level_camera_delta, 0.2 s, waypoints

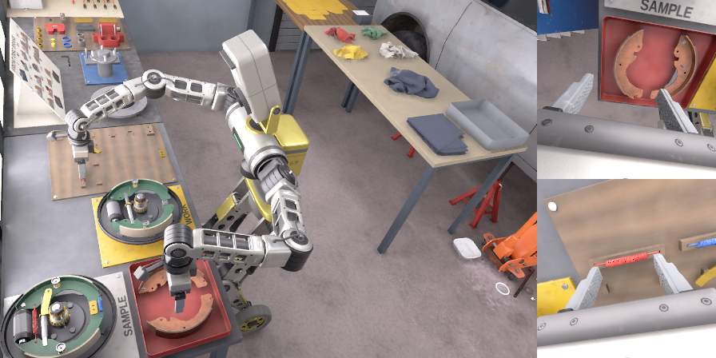R -487 1115 1115, -6 100 -3, -39 0 92, 75. L -62 959 561, 0 100 0, -31 0 95, 90. Base. Camera 1165, 13 68 72, 98 -18 0

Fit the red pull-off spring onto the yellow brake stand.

R499503499500500500500 B500500500
